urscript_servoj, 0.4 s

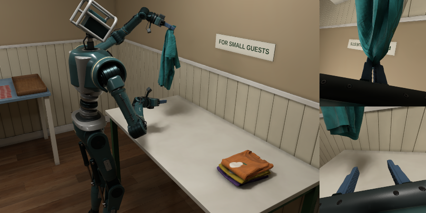R joints 14 31 -60 120 -41 -53 62, 454 -49 197, 94 28 -20, 30 -94 13, 68. L joints 107 24 -62 85 71 -69 -149, 581 8 655, 75 -50 -43, 56 83 0, 5. Torso joints 502. Base. Camera -426 -1556 874, 46 80 -38, 86 -50 0
servoj([0.2367, 0.5429, -1.0387, 2.0967, -0.7119, -0.9164, 1.0843]) # right
rq_move(98) # right
servoj([1.8687, 0.4115, -1.0906, 1.4894, 1.2354, -1.2117, -2.5921]) # left
rq_move(243) # left
set_torso([0.502])
set_base([0.000, 0.000, 0.0000])

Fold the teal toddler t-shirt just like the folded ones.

servoj([0.1429, 0.3656, -1.0125, 1.9448, -1.0931, -0.8676, 1.3669]) # right
rq_move(104) # right
servoj([1.8770, 0.3935, -1.0870, 1.4407, 1.2455, -1.2070, -2.6257]) # left
rq_move(255) # left
set_base([0.000, 0.000, -0.0002])
